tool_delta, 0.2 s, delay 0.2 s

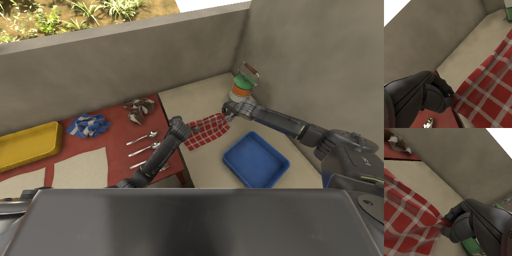R 191 602 444, -4 99 11, -35 -12 93, 0, tips 13 33 103, 19 45 105, 5 46 105, -9 36 47, -18 35 42. L -68 601 352, -4 99 11, 26 11 -96, 0, tips 13 -37 103, 20 -47 105, 4 -45 104, -8 -36 47, -18 -35 43. Base. Head 0 60. Camera 1492, 0 87 50, 100 0 0

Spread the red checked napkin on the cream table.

R497519466490500498499t501517492i499491497m499491496r500500500l501499501 L501484466510499502500t502485493i498510496m500506497r500500500l500500500 B500500500 E501500
